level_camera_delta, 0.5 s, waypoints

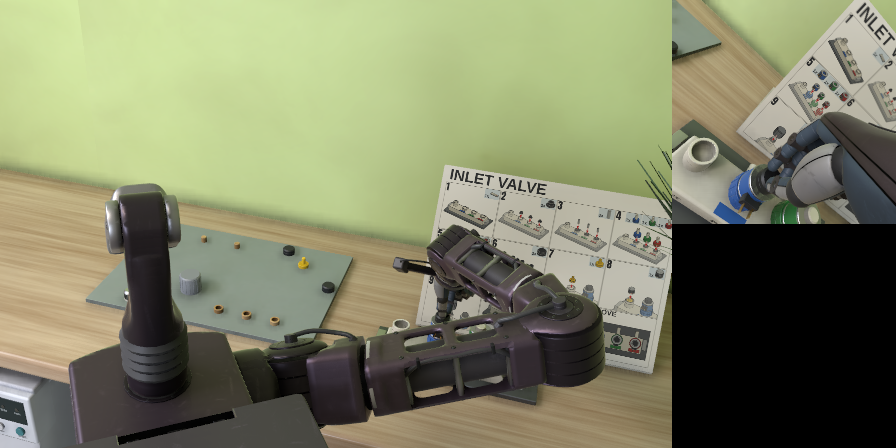R 217 761 1024, 0 100 1, 30 -1 95, 1, tips 13 31 104, 20 48 106, 5 43 104, -9 34 55, -18 32 49. Base. Camera 877, 2 51 86, 100 -5 0

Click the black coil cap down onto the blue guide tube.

R500496499499500500499t501506497i499493498m500500500r500500498l500501499
